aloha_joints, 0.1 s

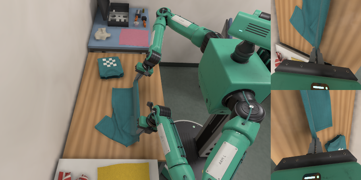R joints 90 54 -106 132 -127 75 -5, 500 -212 114, 43 0 -90, 90 0 43, 3. L joints 77 51 -92 132 51 -83 -7, 494 186 112, 43 -1 -90, -90 1 -43, 4. Torso joints 628. Base. Camera 566 645 999, -5 -65 -76, -100 1 5
[1.351, 0.898, -1.608, 2.312, 0.888, -1.444, -0.114, 0.03, 1.567, 0.946, -1.845, 2.308, -2.219, 1.309, -0.080, 0.03, 0.628, 0.000, 0.000, 0.000]

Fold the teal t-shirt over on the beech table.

[1.312, 0.906, -1.635, 2.346, 0.819, -1.442, -0.076, 0.01, 1.544, 0.949, -1.886, 2.343, -2.295, 1.305, -0.027, 0.01, 0.627, 0.000, 0.000, 0.000]
